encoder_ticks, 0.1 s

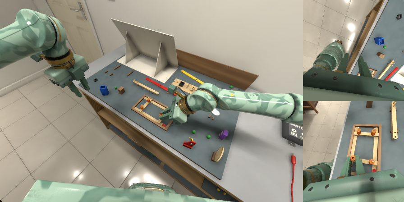R joints 79 40 -95 116 -122 51 -16, 418 -19 65, 11 61 -79, 98 -17 0, 14. L joints 86 62 -70 116 134 -127 -12, 427 299 186, 1 1 -100, 94 -35 0, 30. Torso joints 332. Base. Camera 144 7 511, 62 6 -78, 9 -100 0
2949,2498,971,3366,665,2626,1868,14,3025,2757,1252,3372,3575,600,1911,30,332,0,0,2048

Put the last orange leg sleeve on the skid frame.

2942,2496,969,3360,661,2620,1867,0,3025,2756,1252,3372,3575,601,1911,30,332,0,0,2048
